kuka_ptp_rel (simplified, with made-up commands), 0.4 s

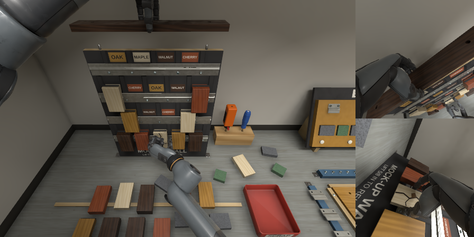R joints 8 0 -36 84 -30 -2 -44, 624 72 146, 99 1 -15, 1 99 14, 32, tips 16 13 124, 26 79 125, 6 43 71, -13 40 64. L joints 100 43 -52 78 70 -98 51, 661 74 579, 0 0 -100, -100 0 0, 52, tips 17 -11 123, 27 -80 125, 6 -80 125, -16 -80 121. Torso joints 712. Base. Head 0 40. Camera 136 0 677, 77 0 -64, 0 -100 0

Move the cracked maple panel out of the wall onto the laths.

R: PTP_REL {A1 0.85, A2 1.36, A3 -1.00, A4 2.38, A5 0.30, A6 -2.28, A7 1.10}
R: GRIP(16.8)
R: SET_thumb({thumb_x 0.3, thumb_y 1.6, thumb_z -0.5})
R: SET_index({index_x -0.5, index_y -1.2, index_z 0.0})
R: SET_middle({middle_x 0.0, middle_y 0.1, middle_z -2.9})
R: SET_ring({ring_x -0.1, ring_y 0.0, ring_z -3.0})
L: GRIP(37.2)
